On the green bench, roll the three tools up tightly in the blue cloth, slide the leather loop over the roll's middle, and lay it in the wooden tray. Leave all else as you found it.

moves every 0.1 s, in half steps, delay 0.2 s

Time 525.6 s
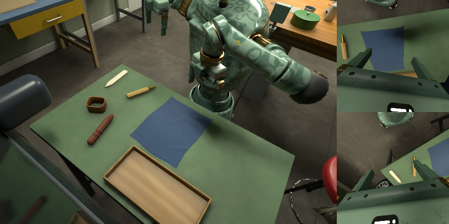C550 R496610463500600500556500417110e469570528 L539622378500600500555500417110e604588351

hold
R501500502 L501498502 B502501505
B505505518
B510511535
B514516549
B518519560
R502498499 B519520565
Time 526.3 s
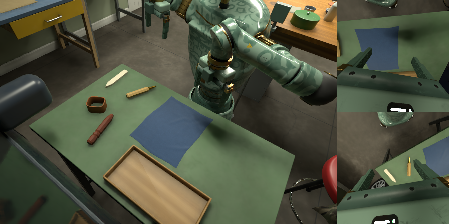C550 R498611452500600500562500421110e467570518 L547622371500600500561500421110e610588349

B518520564
B516518558
B514515547
B510510532
B504505514
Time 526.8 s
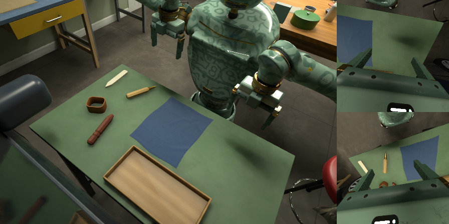C550 R509610417500600501578500437110e463570475 L574622349500600501577501437110e641588342

hold
hold
hold
hold
hold
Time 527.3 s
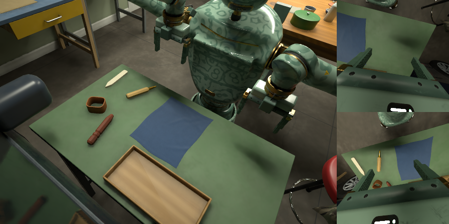C550 R511610412500600500580500440110e464570464 L580622347500600500580500440110e649588341

hold
hold
L500500500
L497502499498502501500
L493504497498504504500
L489506495496508505500
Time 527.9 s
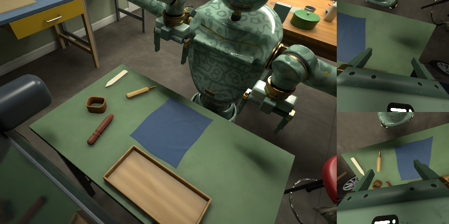C550 R511610412500600501580500440110e464570464 L580622346500600500580500440110e649588341

L486510490494510506500e502504499
L482512488492512510500e502506499
L476514485491516511500e505512497
L472516483487520513500e501510497
L467516479486522514500e502512496
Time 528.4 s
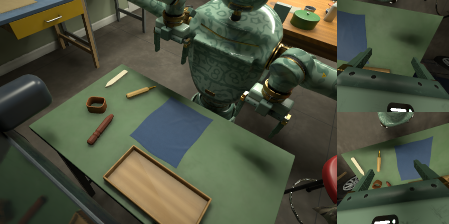C550 R511610412500600501580500440110e464570464 L576625344495600496575502434110e649590341

Re500500500 L463514477482526517500e502516496
L459514474479530519500e505520497
L452510472474534522500e503518498
L448508469469538523500e505524497
L444504470464542522500e499524496
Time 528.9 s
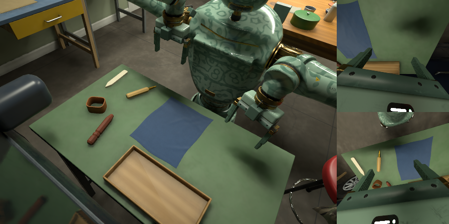C550 R511610412500600500580500440110e464570464 L567629338479597485558500418110e649593340

L442496471457546522500e505524497
L439488473451550523500e506524498
L437480477445554522500e506526498
L437474484437558520500e506528498
L438464493430560520500e507528500
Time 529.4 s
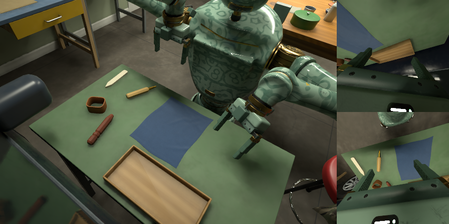C550 R511610412500600500580500440110e464570464 L551629330451581468523477405110e649599339

L442456503424560519500
L446450517417560519500
L452442529410558519500
L459436544406556521500
L468430557406552524500
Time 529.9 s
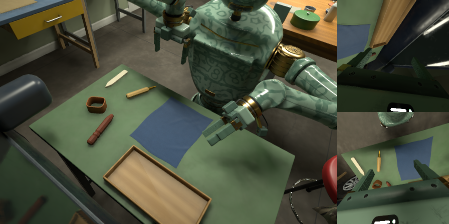C550 R511610412500600500580500440110e464570464 L535620329419545462486423438110e650606338

L479428569405550527500
L492426578407548530500
L504430586413548531500
L518440592418548528500
L529456591421546526500
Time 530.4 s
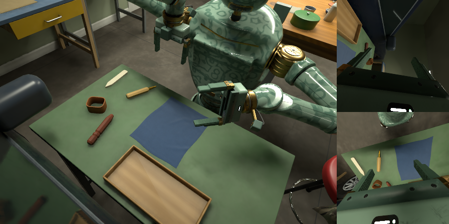C550 R511610412500600501580500440110e464570464 L528602345401500487497403525110e653612339

L538478586427546520500
L542502578430544510500e517500508
L544524567433542501500e512502507
L547546553436538494500e514502507
L549560534439534488500e514498507
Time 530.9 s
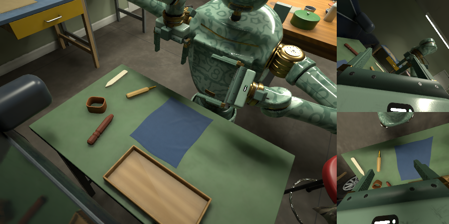C550 R511610412500600501580500440110e464570464 L535593367407487535536444574110e658613341

L551570519440530482500e512498507
L550576503444526477500e511498505
L552578487449522474500e513498506
L554576476452516472500e512496507
L553570467457512471500e512496507
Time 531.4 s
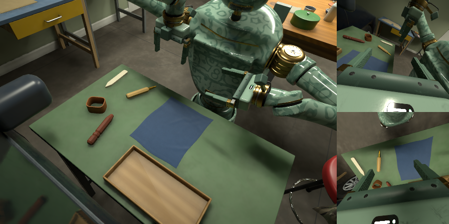C550 R511610412500600501580500440110e464570464 L548610375423524559556483581110e662613343

L551562461461508471500e511498505
L551554457466504470500e508496504
L551546457470502469500e508494504
L547536459474500472500e505494504
L544530461479498476500e505498504
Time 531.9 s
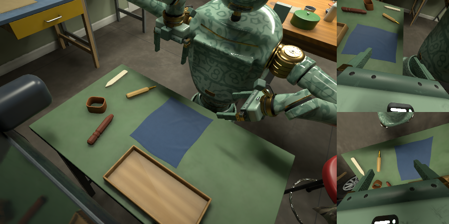C550 R511611412500600501580500440110e464571464 L562628366440563549563499578110e665612345

L539524465483496478500e504502502
L533518471485496481500
L528514477487496484500
L524510482491498487500
L517506486493498490500
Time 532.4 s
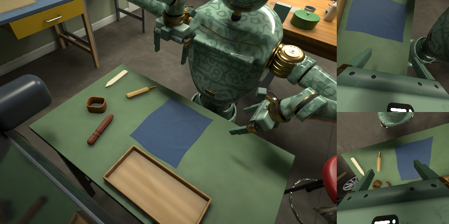C550 R511611412500600501580500440110e464570464 L573636356454582535561500579110e667612346

L509502492
hold
hold
L501500502
hold
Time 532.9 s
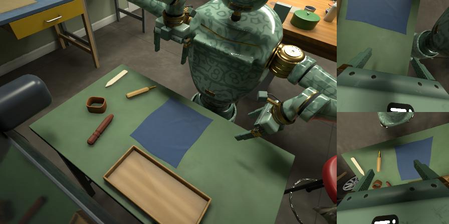C550 R511610412500600501580500440110e464570464 L577638353460586530560500580110e668611347

hold
hold
L502498503
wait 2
L500500500
R492504496498510501495
R473516482494534502500
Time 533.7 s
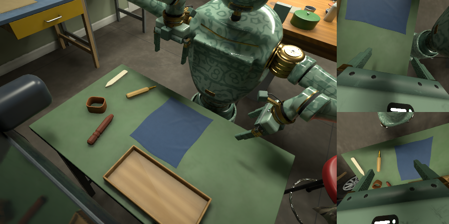C550 R511610412500600501580500440110e464570464 L577638353460586530560500580110e668611347

R457526468489556502495
R451530463487564502500
R451530463487566502495
R451528463487564499500
R451528463487564499495
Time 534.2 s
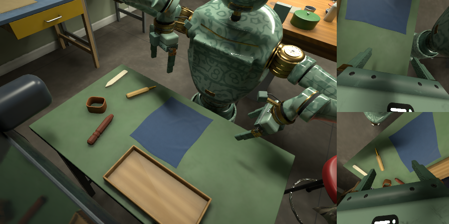C550 R502616405498600493550496413094e461574465 L577638353460586530560500580110e668611347

R450530464484564498500
R451530466483564497495
R452528464484564494500
R451528463484564494495
R451528463483564492500
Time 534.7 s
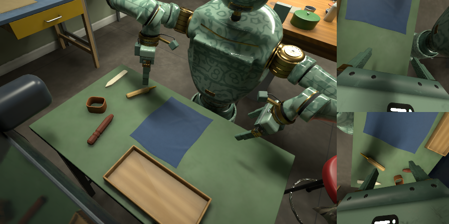C550 R489624395493598484492483402085e457582465 L577638353460586530560500580110e668611347

R451528463483562492495
R452528464482562491500
R452528464481562489495
R451528463480562487500
R450530464481562486495
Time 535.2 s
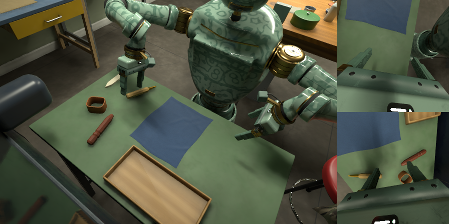C550 R476632385489596474438473426069e455591465 L577638353460586530560500580110e668611347

R452528464480560484500
R451528463477560484495
R451528463479560483500
R452528464478560481495
R454528463477558479500
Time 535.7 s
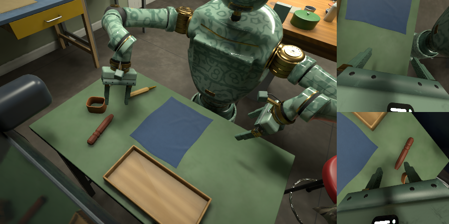C550 R462640374485592464406476477060e453601463 L577638353460586530560500580110e668611347

R452528464477558479495
R452528464476558478500
R460522469480548480500
R479512483488526489500
R495500496496508498500
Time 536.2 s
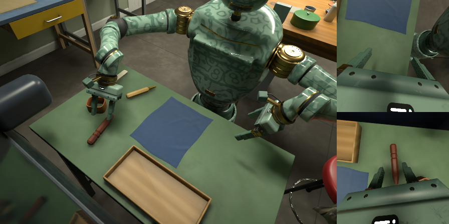C550 R449648365481588455406497533050e454611460 L577638353460586530560500580110e668611347

R503496501
hold
hold
hold
R503498501
hold
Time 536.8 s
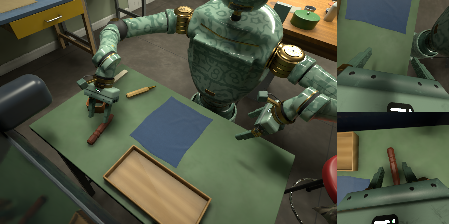C550 R448649363481587454408500539050e454614459 L577638353460586530560500580110e668611347

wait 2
R504536502
R506570506
R505576504
R502556503
R501530502 L501498502
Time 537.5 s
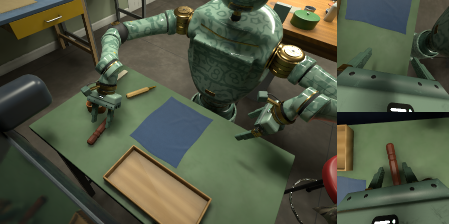C550 R449658364481587454408500539050e454617460 L577638353460586530560500580110e668611347

hold
hold
R501498502500500500460
R501498502500500500460
R501498502500500500461
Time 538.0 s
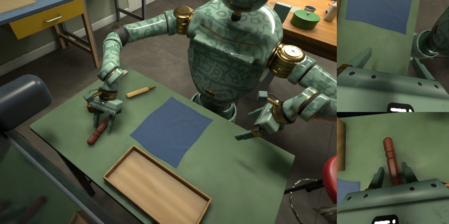C550 R449664364481587454408500539050e454621461 L577638353460586530560500580110e668611347

hold
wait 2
R507470500500484500500
R517442501500468500500
R535438503500462500500
R553458503500460500500
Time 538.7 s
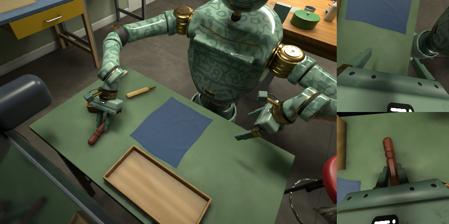C550 R449662364482587453406500535024e454621461 L577638353460586530560500580110e668611347

R572478503500460500500
R585490506500462500500
R591496507499462498500
R592498509499460498500
R591500507500460500500
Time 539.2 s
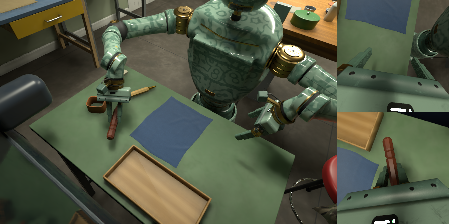C550 R465652364499587450400499500024e453616462 L577638353460586530560500580110e668611347

R592500509500460500500
R592498509502462499500
R592498509502462499500
R590498510500462500500
R592500511499460498500
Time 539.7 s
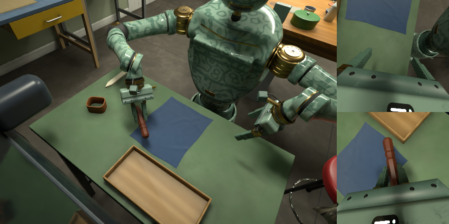C550 R489652366517587453407500464024e455617459 L577638353460586530560500580110e668611347

R592500511499460498500
R589502511500462500500
R576520510500462500500
R560538508500464500500
R538548506501474497500
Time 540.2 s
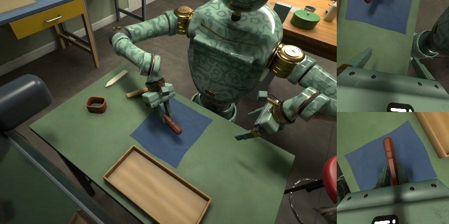C550 R513653369533587462425500434024e458618450 L577638353460586530560500580110e668611347

R518544505500488500513
R507526503500496500500
R501508502
hold
hold
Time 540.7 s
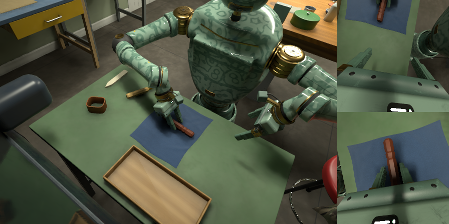C550 R522663370540587470440500420037e461623447 L577638353460586530560500580110e668611347

hold
hold
R500464500
R498432501500498500500
R492424513499492503500
R483438525501484504503
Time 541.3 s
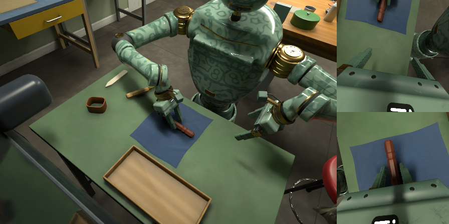C550 R522658370540587470440500420037e461622446 L577638353460586530560500580110e668611347

R471464539502474506500
R464488548500466507500
R461500553500464507500
R459504554501464509500
R459504554501464509500
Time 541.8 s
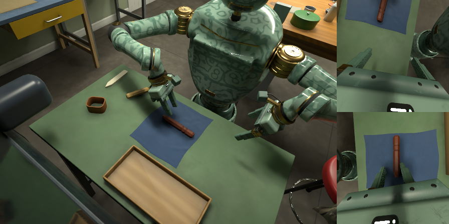C550 R515648379541589478458497409040e457613451 L577638353460586530560500580110e668611347

R459504554501462509504
R457504555502462511500
R459502554502462511500
R458502552501464509500
R456504553501464509503
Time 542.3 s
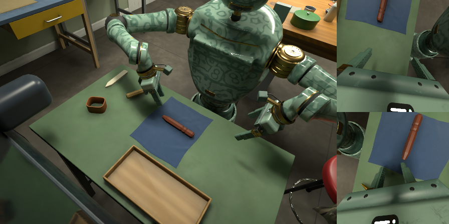C550 R504649393538592493491496400044e453609461 L577638353460586530560500580110e668611347

R456504553501462509500
R458502552502462511500
R458502552502464511500
R456502553501464509503
R456504553501462509500
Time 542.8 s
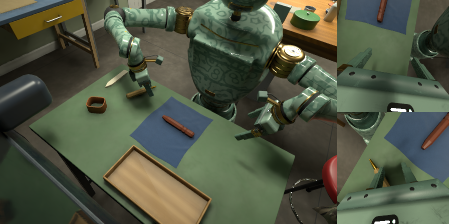C550 R492650407531595505526497403047e451605471 L577638353460586530560500580110e668611347

R458502549501464509500
R475500531502478506500
hold
hold
R500500500
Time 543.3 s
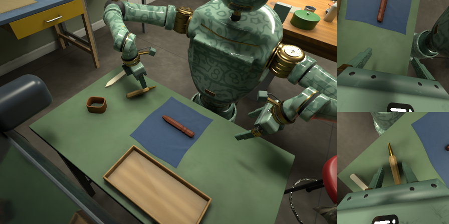C550 R483651418523596513550499414050e450601480 L577638353460586530560500580110e668611347

hold
hold
hold
R500500500
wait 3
R498532501498498501500
R497562499
R498566501
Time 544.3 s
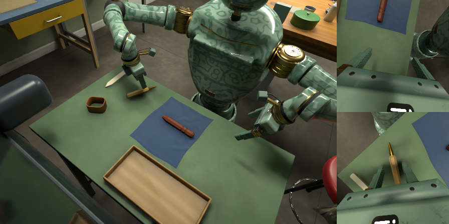C550 R483651418523596513550500414050e450601480 L577638353460586530560500580110e668611347

R500552500
R501528502500500500500
hold
hold
R500498500500500500460
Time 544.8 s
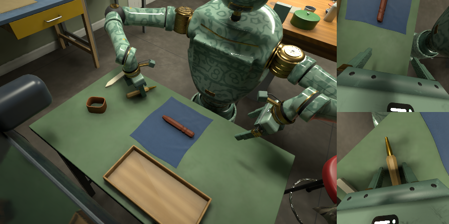C550 R483665418522597513551500414050e450607480 L577638353460586530560500580110e668611347

R500498500500500500460
R501500502500500500461
R501500502
hold
hold
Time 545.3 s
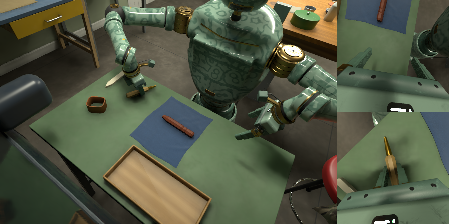C550 R483665418523597513551500414023e450607480 L577638353460586530560500580110e668611347

R504470495500514500500
R510442486500530500500
R518440473500538500500
R527458458500538500500
R536478442500538500500
R544490432500538500500
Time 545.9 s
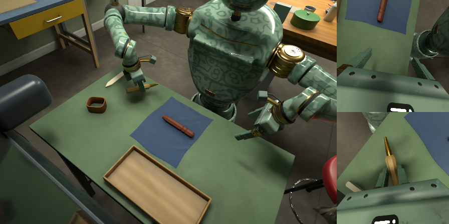C550 R485656415524597509535500406023e450605479 L577638353460586530560500580110e668611347

R548498427499536498500
R548498425497536499500
R547500423498538501500
R548498425498538501500
R547500426497538499500
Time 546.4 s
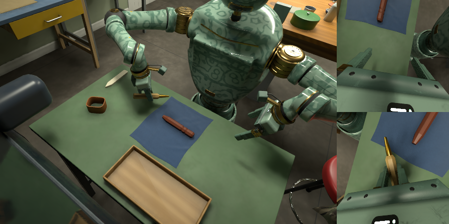C550 R496653397526597501501501400023e453606463 L577638353460586530560500580110e668611347

R547500426497538499500
R546500424497538499500
R546500424498538501500
R545502427498536501500
R541508432498536501500
